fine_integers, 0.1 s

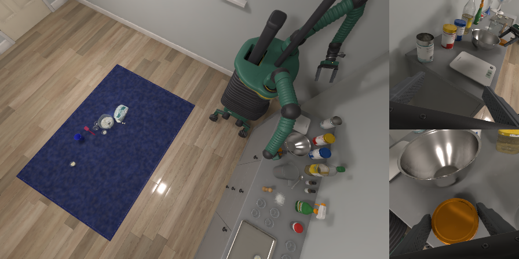R 379 -533 855, 50 51 -70, 71 -70 -1, 84. L 429 132 1021, 35 -77 -53, -91 -41 -1, 110. Base. Camera -144 -1054 2012, -11 28 -95, 86 50 4
37920,-53315,85494,-24435,-10115,-10205,8449,42895,13250,102066,19859,-12992,11047,10981,0,0,0

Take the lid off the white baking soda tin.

37918,-53310,82689,-24535,-10110,-10199,7508,42903,13257,102075,19855,-12992,11051,10980,4,-2,1
